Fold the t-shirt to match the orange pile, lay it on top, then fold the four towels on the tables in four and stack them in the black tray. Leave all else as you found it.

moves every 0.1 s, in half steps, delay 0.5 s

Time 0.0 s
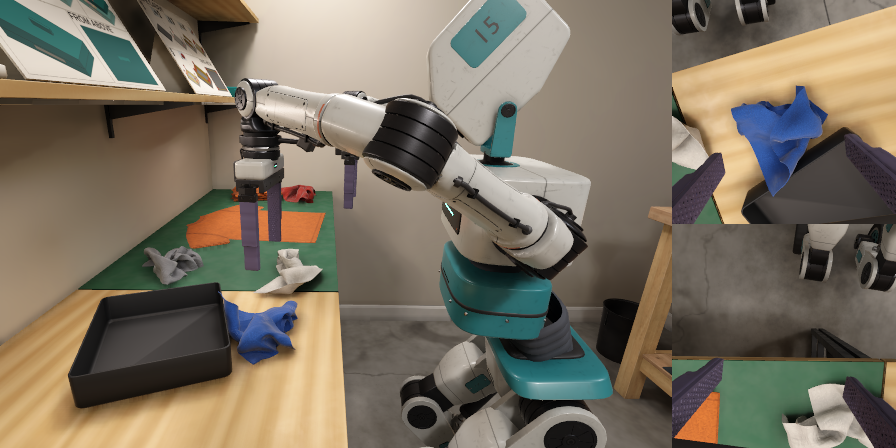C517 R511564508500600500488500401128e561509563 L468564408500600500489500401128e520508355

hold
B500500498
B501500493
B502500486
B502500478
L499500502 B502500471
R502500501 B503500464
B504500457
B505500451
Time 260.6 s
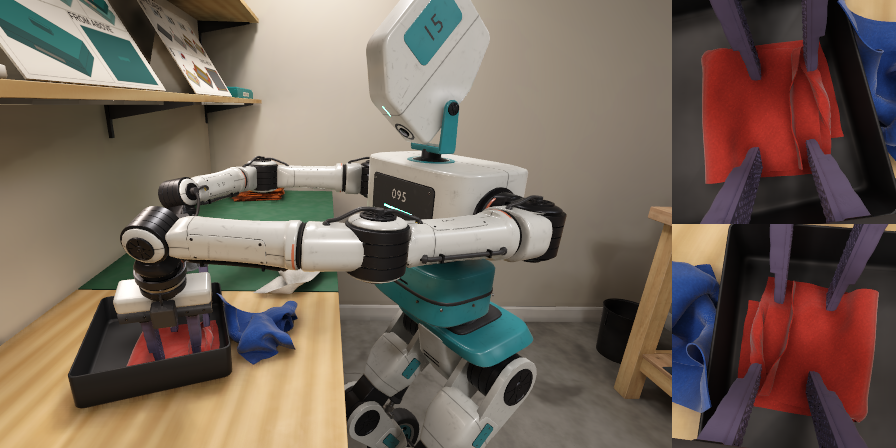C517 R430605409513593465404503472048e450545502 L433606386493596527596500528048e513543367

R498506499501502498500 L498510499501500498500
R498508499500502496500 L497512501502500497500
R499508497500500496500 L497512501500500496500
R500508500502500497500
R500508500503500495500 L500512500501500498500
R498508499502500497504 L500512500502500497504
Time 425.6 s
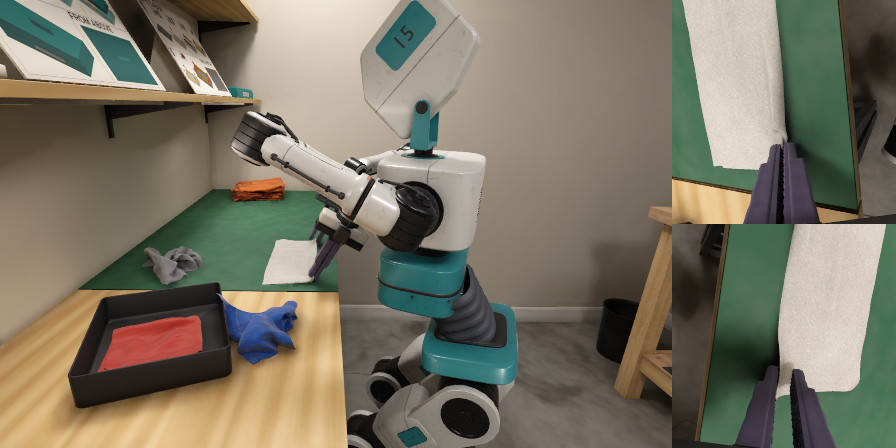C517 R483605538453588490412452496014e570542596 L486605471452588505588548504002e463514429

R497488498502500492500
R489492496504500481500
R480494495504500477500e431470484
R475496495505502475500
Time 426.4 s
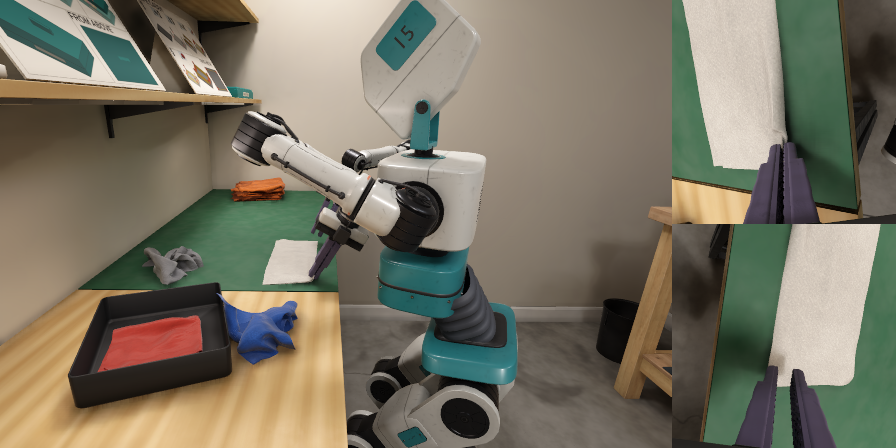C517 R485600538459591491409458496014e567539596 L486605471452588505588548504002e463514429

R494520499502500488500
R498520499
R500518500
R499514502
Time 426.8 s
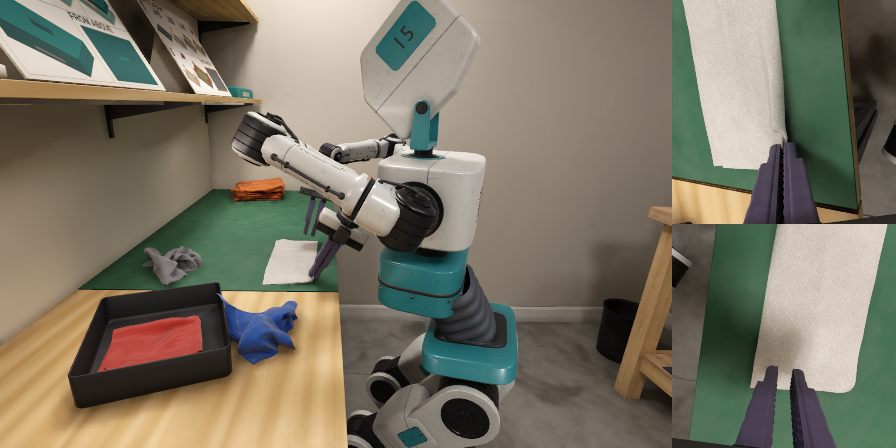C517 R479600537478597495403478495014e550534590 L486605471452588505588548504002e463514429

R499510502
hold
hold
hold
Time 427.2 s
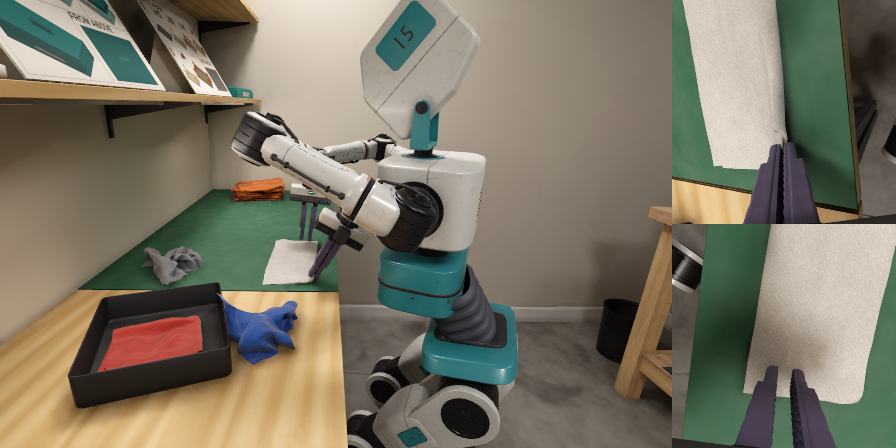C517 R477604537489599497401488495014e542534587 L486605471452588505588548504002e463514428

hold
hold
R500502500
hold
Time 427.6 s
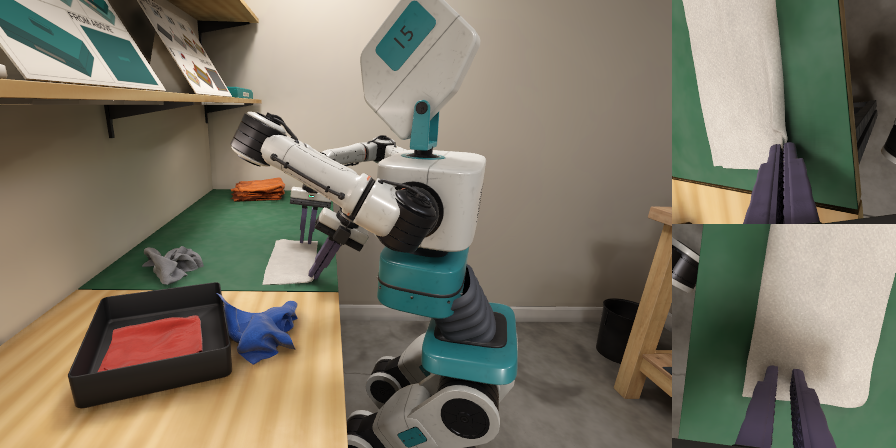C517 R477607537488599497401488495014e543535587 L486605471452588505588548504002e463514428

R500500500
hold
R501500498
R505502498
R507504499
R509502500
R509502500
R509502500
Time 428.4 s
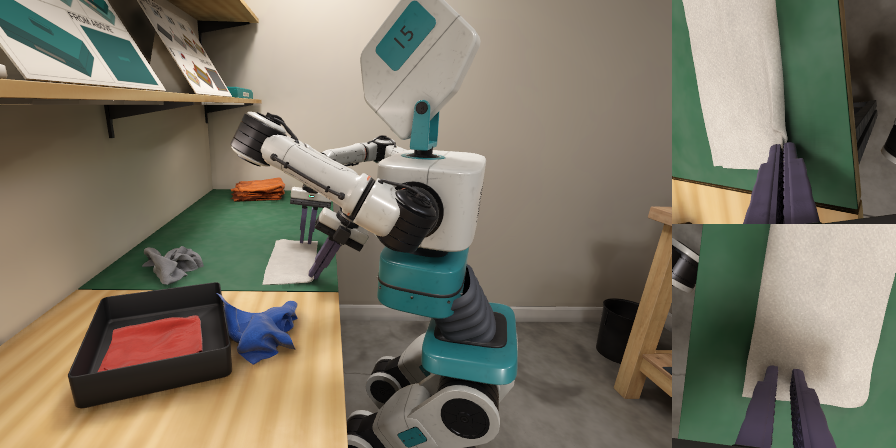C517 R477607537488599497401488495014e543535587 L486605471452588505588548504002e463514428

R509502500
R509502500
R506504501
hold
